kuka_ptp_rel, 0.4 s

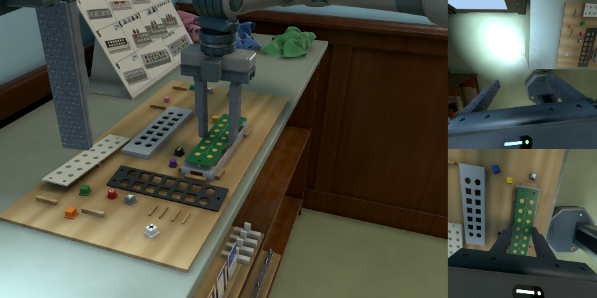R joints 79 54 -81 120 -95 93 -15, 515 -271 50, 0 0 -100, -99 15 0, 51. L joints 112 48 -88 108 -70 103 -117, 540 260 283, 0 0 -100, 0 -100 0, 128. Torso joints 606. Base. Camera 358 489 459, 16 -85 -50, -98 -19 1

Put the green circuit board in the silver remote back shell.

R: PTP_REL {A1 -0.55, A2 0.03, A3 -0.21, A4 -0.03, A5 -0.61, A6 -0.41, A7 -0.07}
R: GRIP(44.3)
